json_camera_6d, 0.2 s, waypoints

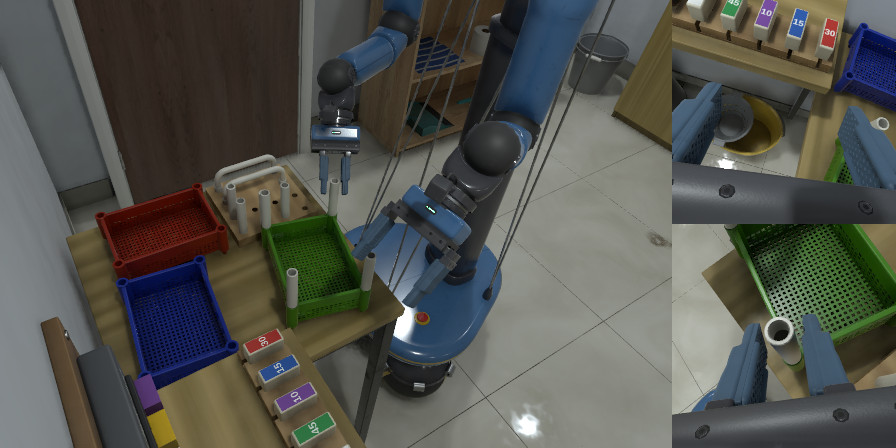R -4 -71 1042, -2 100 -2, -100 -2 -7, 31. L 70 70 727, -63 77 9, -63 -58 51, 94. Base. Camera 1582, 6 -69 -72
{"right": {"position": [-0.004, -0.071, 1.042], "rotation": [0.069, -0.014, -0.998, -0.997, -0.024, -0.068], "gripper": 0.031}, "left": {"position": [0.070, 0.070, 0.727], "rotation": [-0.446, -0.261, -0.856, -0.635, -0.582, 0.508], "gripper": 0.094}, "base": [0.000, 0.000, 0.000]}

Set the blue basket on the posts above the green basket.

{"right": {"position": [-0.004, -0.091, 1.042], "rotation": [0.068, -0.014, -0.998, -0.997, -0.024, -0.068], "gripper": 0.031}, "left": {"position": [0.045, 0.071, 0.741], "rotation": [-0.560, -0.355, -0.749, -0.531, -0.539, 0.653], "gripper": 0.054}, "base": [0.000, 0.000, 0.000]}
